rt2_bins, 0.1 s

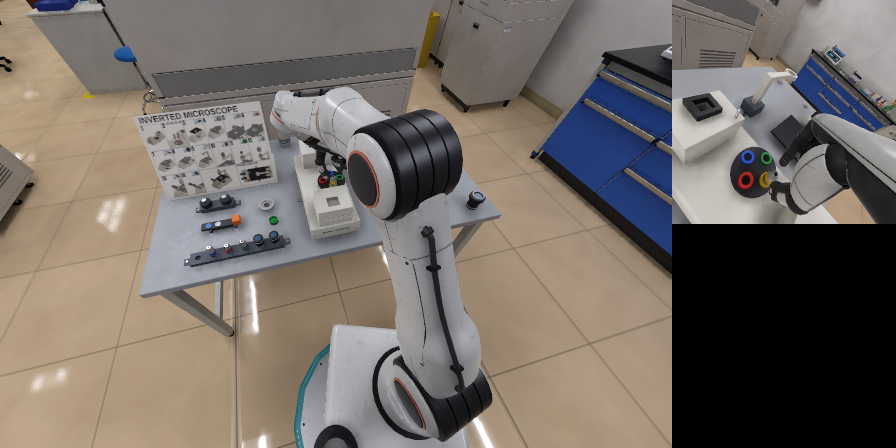R 658 226 861, -1 1 -100, 58 -82 -2, 15, tips 21 41 177, 22 92 178, 9 62 99, -14 58 89, -31 56 80. Base. Camera 15 164 1434, 59 5 -80, 9 -100 0

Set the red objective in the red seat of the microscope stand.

0 122 136 134 128 128 130 216 128 128 128 128 128 128 128 128 129 128 128 129 128 128 129 128 128 128
